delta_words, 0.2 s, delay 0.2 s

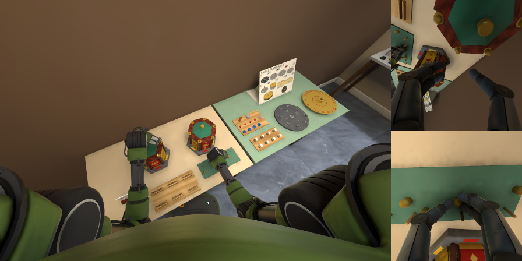R 160 995 304, -5 100 -3, -86 -6 -51, 7, tips 0 -14 146, 12 10 147, -12 11 146. L -244 724 368, 25 91 33, -80 0 60, 46, tips 0 32 146, 12 -31 146, -12 -31 147. Base. Head -3 60. Camera 1823, 0 87 50, 100 0 0

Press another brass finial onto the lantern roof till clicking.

R left 2 up 29 tipaway 0 close 7t500510496i500494497m500494498 L right 0 open 1t500500500i500500500m500499500 B500500500
